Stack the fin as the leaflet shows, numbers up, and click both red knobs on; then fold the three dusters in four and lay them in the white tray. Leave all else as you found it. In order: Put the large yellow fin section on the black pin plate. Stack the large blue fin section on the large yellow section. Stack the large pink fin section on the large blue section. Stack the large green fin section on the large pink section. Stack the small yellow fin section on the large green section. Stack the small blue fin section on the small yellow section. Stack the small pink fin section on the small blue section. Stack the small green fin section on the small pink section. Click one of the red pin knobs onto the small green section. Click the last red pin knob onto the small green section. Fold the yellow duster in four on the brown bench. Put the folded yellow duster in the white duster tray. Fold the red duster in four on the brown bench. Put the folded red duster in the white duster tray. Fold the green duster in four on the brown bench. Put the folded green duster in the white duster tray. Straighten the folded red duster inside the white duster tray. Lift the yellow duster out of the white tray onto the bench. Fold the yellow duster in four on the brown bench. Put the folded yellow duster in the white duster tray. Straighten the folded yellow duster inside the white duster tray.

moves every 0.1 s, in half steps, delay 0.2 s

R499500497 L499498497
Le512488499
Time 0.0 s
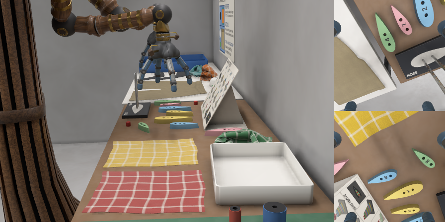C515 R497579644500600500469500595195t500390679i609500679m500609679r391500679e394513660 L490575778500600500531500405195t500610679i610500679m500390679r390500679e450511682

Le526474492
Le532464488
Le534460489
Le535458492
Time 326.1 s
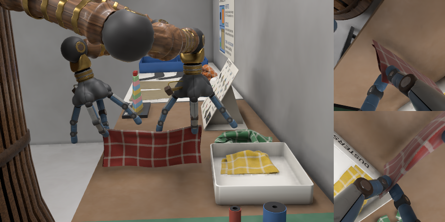C515 R520598548500600501503499600000t500491681i615500677m501510679r371500671e479516453 L446599553527596499509499600000t500505681i615500677m499485681r385500677e491525634

hold
hold
hold
hold
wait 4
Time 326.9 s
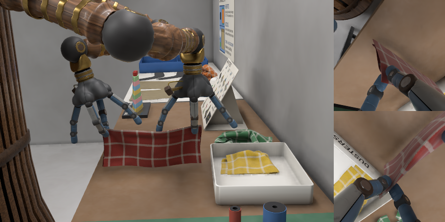C515 R520598548500600501503499600000t500491681i615500677m501510679r371500671e479516453 L446599553527596499509499600000t500505681i615500677m499485681r385500677e491525634

hold
hold
hold
hold
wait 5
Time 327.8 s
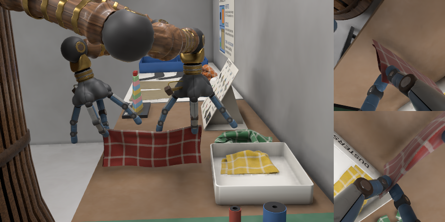C515 R520598548500600501503499600000t500491681i615500677m501510679r371500671e479516453 L446599553527596499509499600000t500505681i615500677m499485681r385500677e491525634

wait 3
R498500498 L496500500
R498502496 L496502496
R497504492 L497504492
R497506488 L497506488
R497508484 L497510484
R497512482 L497512480
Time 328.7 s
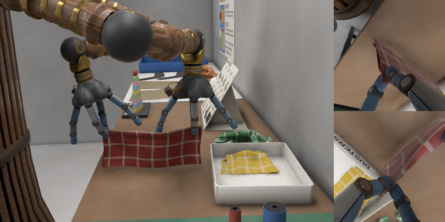C515 R520599547500600500503500600000t500491681i615500677m501510679r371500671e478516452 L446599552527596499509498600000t500505681i615500677m499485681r385500677e491526633

R497514478 L498514476
R498516472498500500500 L496516474
R498518470 L494518472
R498520472 L496518472
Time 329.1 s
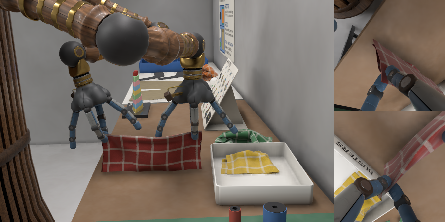C515 R520602543500600501503499600000t500491681i615500677m501510679r371500671e476517449 L446602547527596499509498600000t500505681i615500677m499485681r385500677e490528629

R498520472 L496520472
R496520474 L496520474
R496520474 L498520474e497504480
R498520474 L498522474t500482490m501525485
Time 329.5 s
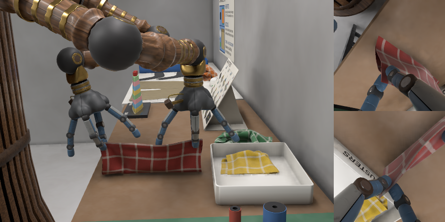C515 R519607536500600500503500600000t500491681i616500677m501510679r371500671e472519444 L445607541527596499509498600000t500505681i615500677m499485681r385500677e489532623

R498522474 L496522474t500484490m501523486
R496522474e491502487 L498522476t500485492m501522488
R498522476 L498522476t500482490m501525485
R498520476500500500500 L496522476t500485492m501521488
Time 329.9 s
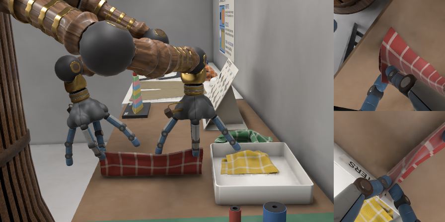C515 R519612529500600500503500600000t500491681i616500677m501510679r371500671e469521440 L445612534527596499509498600000t500505681i615500677m499485681r385500677e487534617

R496522474 L496522474
R498522474 L496522474
R498522474 L496522476
R498522474 L498522476
